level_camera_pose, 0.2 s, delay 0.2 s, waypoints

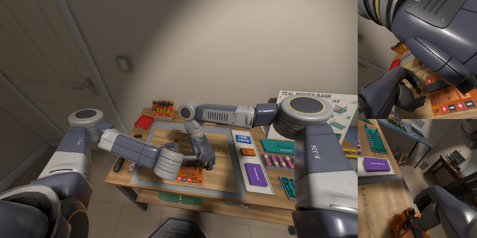R 107 491 250, 0 100 0, 47 0 -88, 31, tips 15 24 125, 24 70 125, 7 69 125, -10 40 66, -21 39 60. L -21 515 264, 0 100 0, 9 0 -100, 29, tips 15 -25 124, 23 -69 125, 6 -69 125, -10 -40 66, -21 -39 60. Base. Camera 1463, 0 69 72, 100 0 0
R527623312500600500547500412031t500500500i500500500m500500500r500500500l500500500 L495629316500600500509500400029t500500500i500500500m500500500r500500500l500500500 B500500500

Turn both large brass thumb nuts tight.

R526628312500600500551500414031i500499500 Li501501500m500501500
